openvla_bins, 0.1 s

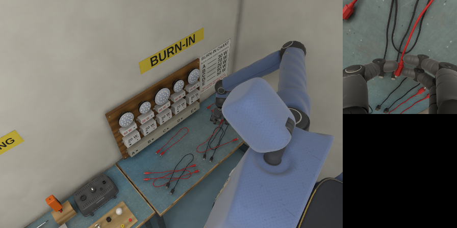R 356 64 1780, 16 58 80, -94 -16 30, 8, tips 0 -15 158, 15 16 160, -15 14 160. Base. Camera 1424, -8 -68 -73

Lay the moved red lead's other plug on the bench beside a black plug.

145 131 127 129 137 138 0 128 128 128 128 128 128 128 128 128 128 128 128
